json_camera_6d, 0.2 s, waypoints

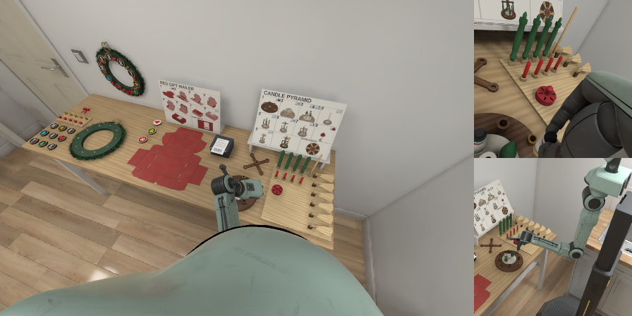R 62 165 897, -2 45 89, 98 -17 11, 3, tips 20 40 149, 21 72 150, 9 54 76, -13 52 68. Base. Camera 936, 0 -60 -80
{"arm": {"position": [0.062, 0.165, 0.897], "rotation": [-0.197, -0.878, 0.437, 0.980, -0.168, 0.106], "gripper": 0.003, "thumb": [0.020, 0.040, 0.149], "index": [0.021, 0.072, 0.150], "middle": [0.009, 0.054, 0.076], "ring": [-0.013, 0.052, 0.068]}, "base": [0.000, 0.000, 0.000]}

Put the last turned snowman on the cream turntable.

{"arm": {"position": [0.015, 0.164, 0.916], "rotation": [-0.145, -0.886, 0.441, 0.989, -0.121, 0.082], "gripper": 0.000, "thumb": [0.021, 0.051, 0.145], "index": [0.023, 0.062, 0.147], "middle": [0.008, 0.054, 0.076], "ring": [-0.013, 0.052, 0.068]}, "base": [0.000, 0.000, 0.000]}
